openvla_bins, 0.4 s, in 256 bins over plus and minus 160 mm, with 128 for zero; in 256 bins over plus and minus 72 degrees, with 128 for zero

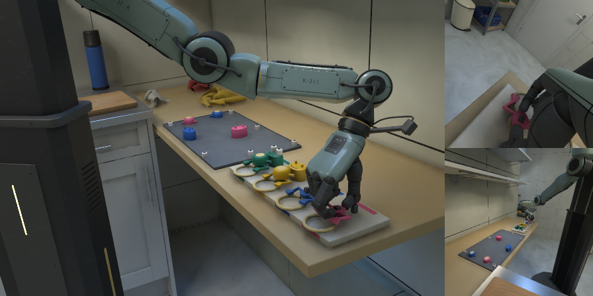R 235 133 895, 10 93 36, -82 28 -49, 14, tips 23 34 129, 23 79 131, 8 54 76, -13 52 68. Base. Camera 493, -8 -93 -36

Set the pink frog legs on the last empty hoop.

128 127 128 128 128 128 34 127 119 131 126 137 131 128 128 128 128 128 128 128 128 128
